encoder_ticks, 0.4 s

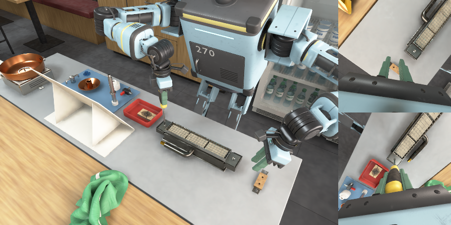R joints 120 27 -96 114 95 -84 125, 407 -71 199, -1 1 -100, 62 78 0, 29. L joints 86 75 -68 112 -86 70 -30, 460 343 151, 16 -34 -93, -90 -44 1, 24. Torso joints 439. Base. Camera 1006 387 802, -60 -43 -67, -57 82 -1
3417,2356,957,3349,3134,1087,3474,29,3031,2903,1272,3319,1067,2844,1703,24,439,0,0,2048

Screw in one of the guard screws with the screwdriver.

3397,2359,981,3352,3125,1068,2876,0,3031,2902,1272,3318,1067,2844,1703,24,439,0,0,2048
